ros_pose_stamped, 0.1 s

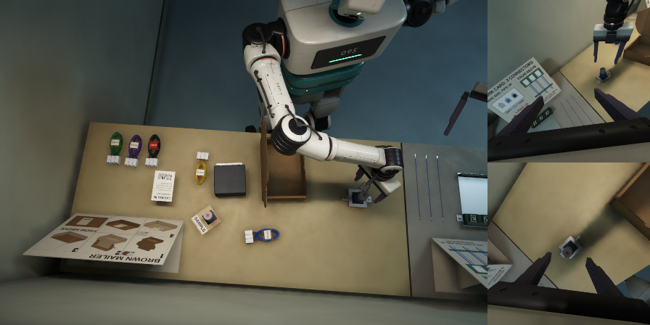R 512 47 153, 15 8 -99, -93 -31 -17, 88. L 461 342 319, 65 -41 -64, -69 -68 -26, 128. Base. Camera 601 -433 1256, -25 7 -96, 25 97 1
right_pose: {position: {x: 0.5119, y: 0.0472, z: 0.1531}, orientation: {x: -0.810, y: 0.581, z: -0.036, w: 0.078}}
right_gripper: {position: 0.0877}
left_pose: {position: {x: 0.4608, y: 0.3422, z: 0.3192}, orientation: {x: 0.812, y: -0.400, z: 0.422, w: 0.047}}
left_gripper: {position: 0.1280}
base: {forward: 0.0000, left: 0.0000, turn_left: 0.000}

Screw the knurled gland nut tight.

right_pose: {position: {x: 0.4975, y: 0.0387, z: 0.1588}, orientation: {x: -0.875, y: 0.465, z: -0.072, w: 0.118}}
right_gripper: {position: 0.0987}
left_pose: {position: {x: 0.4610, y: 0.3422, z: 0.3193}, orientation: {x: 0.812, y: -0.400, z: 0.423, w: 0.047}}
base: {forward: 0.0001, left: -0.0001, turn_left: 0.000}
